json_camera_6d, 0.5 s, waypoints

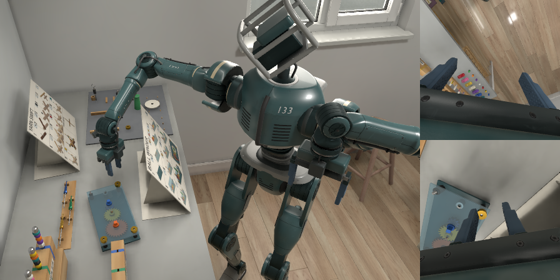R -379 115 1522, -2 78 62, 43 -56 71, 43. L 258 120 946, -2 78 63, 84 35 -41, 110. Base. Camera 1932, 2 -78 -63
{"right": {"position": [-0.379, 0.115, 1.522], "rotation": [-0.902, -0.282, 0.327, 0.432, -0.557, 0.710], "gripper": 0.043}, "left": {"position": [0.258, 0.120, 0.946], "rotation": [0.535, -0.524, 0.663, 0.845, 0.346, -0.409], "gripper": 0.110}, "base": [0.000, 0.000, 0.000]}

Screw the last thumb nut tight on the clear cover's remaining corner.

{"right": {"position": [-0.388, 0.004, 1.671], "rotation": [-0.990, 0.078, -0.121, -0.143, -0.620, 0.771], "gripper": 0.043}, "left": {"position": [0.258, 0.120, 0.946], "rotation": [0.535, -0.523, 0.663, 0.845, 0.345, -0.409], "gripper": 0.110}, "base": [0.000, 0.000, 0.000]}
